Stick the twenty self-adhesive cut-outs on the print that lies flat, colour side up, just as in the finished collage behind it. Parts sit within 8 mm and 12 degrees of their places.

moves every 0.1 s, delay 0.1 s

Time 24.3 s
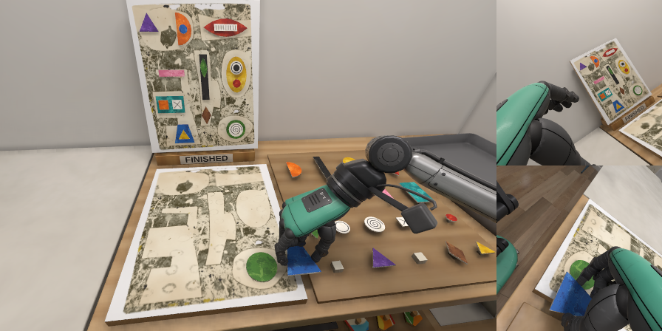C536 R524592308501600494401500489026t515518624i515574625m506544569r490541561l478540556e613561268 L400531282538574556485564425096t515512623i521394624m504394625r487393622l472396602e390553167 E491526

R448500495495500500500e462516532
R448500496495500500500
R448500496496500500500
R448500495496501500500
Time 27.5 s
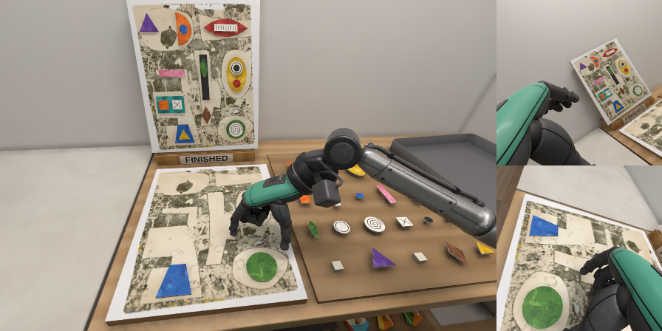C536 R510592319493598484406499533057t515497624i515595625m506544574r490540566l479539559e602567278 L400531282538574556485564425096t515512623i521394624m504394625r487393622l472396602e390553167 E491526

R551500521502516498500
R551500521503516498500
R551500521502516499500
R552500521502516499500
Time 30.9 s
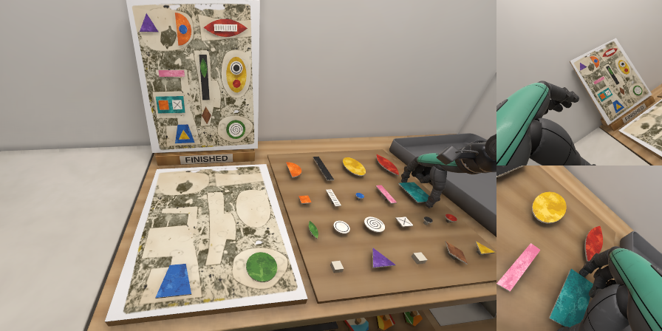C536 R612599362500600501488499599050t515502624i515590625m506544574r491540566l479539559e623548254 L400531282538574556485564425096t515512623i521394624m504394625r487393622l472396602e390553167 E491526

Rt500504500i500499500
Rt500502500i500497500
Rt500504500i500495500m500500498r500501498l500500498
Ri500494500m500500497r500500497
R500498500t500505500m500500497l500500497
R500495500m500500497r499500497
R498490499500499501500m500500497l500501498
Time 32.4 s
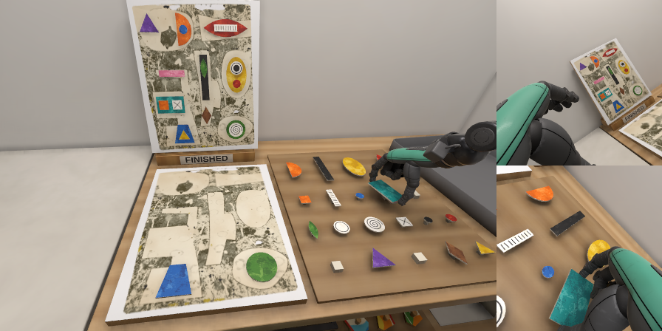C536 R584592355494600498460499592048t515503624i515589625m506544568r490541561l479540555e623547254 L400531282538574556485564425096t515512623i521394624m504394625r487393622l472396602e390553167 E491526

R445500486498484503500
R445499487498484504500
R446500487498483504500
R445500486498483503500
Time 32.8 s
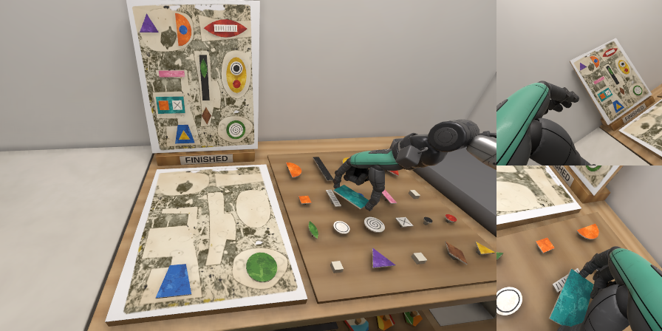C536 R564592350491599495442499581048t515503624i515589625m506544568r490541561l479540555e621552259 L400531282538574556485564425096t515512623i521394624m504394625r487393622l472396602e390553167 E491526

R445500486498484502500
R445499487497484502500e481515524
R445500487497484503500
R445500487497484502500
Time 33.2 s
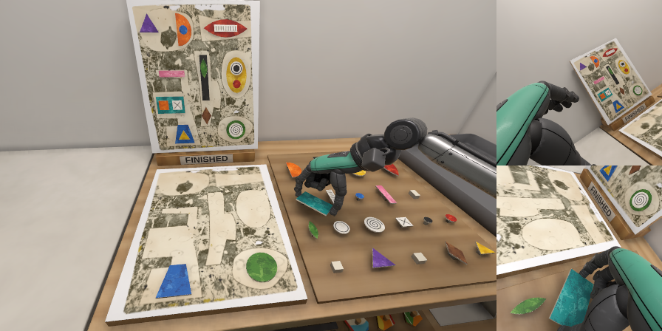C536 R537592343490599488422500563048t515503624i515589625m506544568r490541561l479540555e613559269 L400531282538574556485564425096t515512623i521394624m504394625r487393622l472396602e390553167 E491526

R445500486497484502500
R445499486497484502500
R445499487498484502500
R445500487498484502500
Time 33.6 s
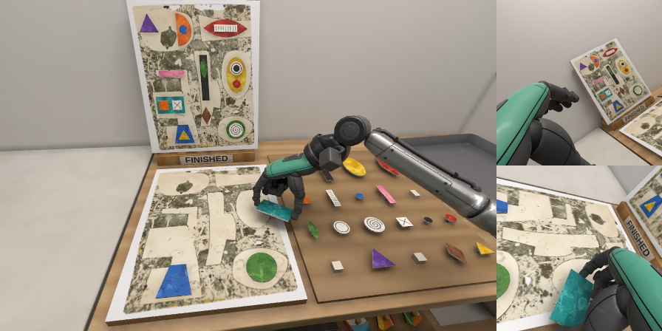C536 R514592337491598482409500542048t515503624i515589625m506544568r490541561l479540555e601566280 L400531282538574556485564425096t515512623i521394624m504394625r487393622l472396602e390553167 E491526

R445500486497484501500
R445499486497484501500e456502524
R444499486497484501500e454499521
R445500487497485501500
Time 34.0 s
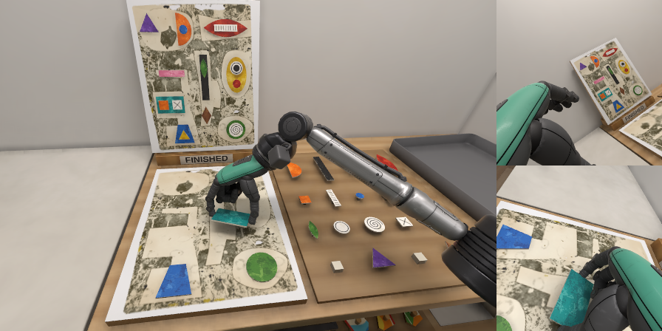C536 R491592332495597476402500520048t515503624i515589625m506544568r490541561l479540555e583569291 L400531282538574556485564425096t515512623i521394624m504394625r487393622l472396602e390553167 E491526

R445501486497485501500
R449503487497485500500
R455505489498487500500
R469510492499490501500
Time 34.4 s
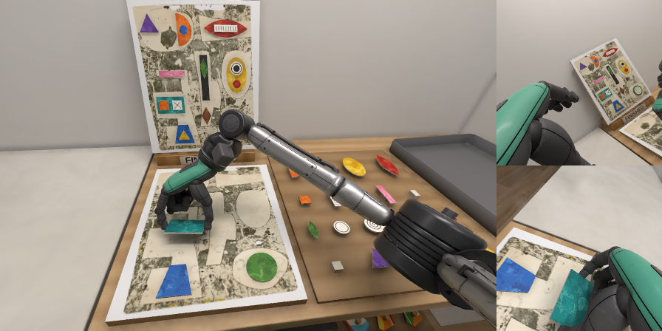C536 R468593326501595470400500497048t515503624i515589625m506544568r490541561l479540555e561568297 L400531282538574556485564425096t515512623i521394624m504394625r487393622l472396602e390553167 E491526

R482513495499494501500
R493511498
R499507500500499500500
hold
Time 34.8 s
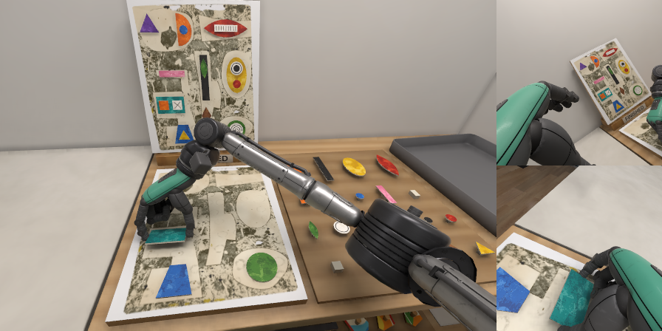C536 R461598324502595469401499490048t515503624i515589625m506544568r490541561l479540555e551568297 L400531282538574556485564425096t515512623i521394624m504394625r487393622l472396602e390553167 E491526

hold
hold
R500499500t500502500i500497500
Rt500499500i500499500
Ri500501500
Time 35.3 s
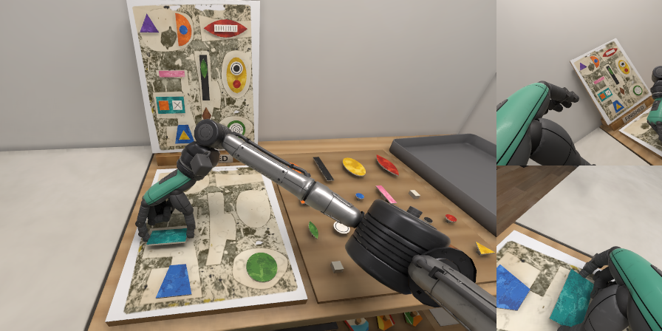C536 R462598325503595469401499489048t515503624i515589625m506544568r490541561l479540555e551568297 L400531282538574556485564425096t515512623i521394624m504394625r487393622l472396602e390553167 E491526

R500497500t500499500i500502500
R501491500500501500500t500498500i500503500
R504486501500502500500t500497500i500503500
R516486508501506500500t500492500i500508500m500500502r500500502l500500502
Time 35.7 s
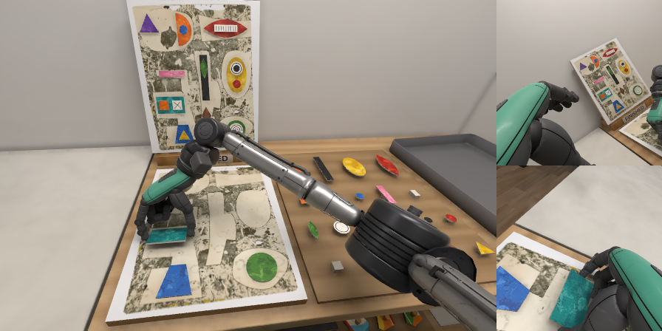C536 R462597325503595469401499490051t515501624i515591625m506544568r490541561l479540555e551567298 L400531282538574556485564425096t515512623i521394624m504394625r487393622l472396602e390553167 E491526

R529489516502511500500t500488499i500512499m500500504l500499503e532498501
R541494522503515500500t500491499i500510499m500500504e543500498
R547497524503517500500m500500503r500500502l501499502
R549499525503518500500m500500502
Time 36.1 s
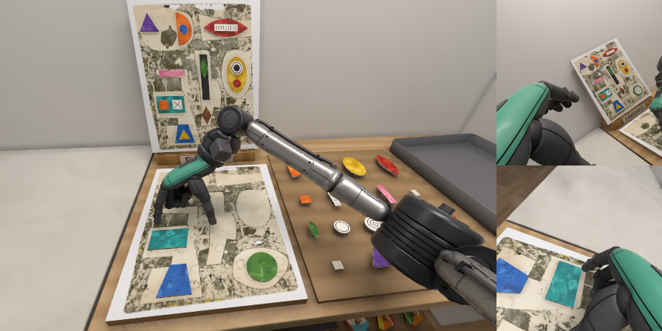C536 R472592330498596472400499504069t515490623i515604624m506544572r490541563l478539558e563566298 L400531282538574556485564425096t515512623i521394624m504394625r487393622l472396602e390553167 E491526

R548499526504518499500r500500502l500500501
R548500526504517499500m500500501l500500501
R548500525503517499500r500500502
R548500525503518499500r500499501
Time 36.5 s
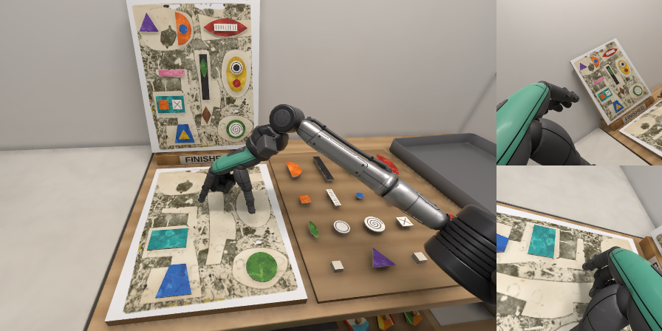C536 R493592341492597479405499530070t515489623i515605624m506544574r490541565l479539559e580567293 L400531282538574556485564425096t515512623i521394624m504394625r487393622l472396602e390553167 E491526

R548500526503518498500e530492487
R548500526503517498500
R548500525503517498500
R548500525503518497500
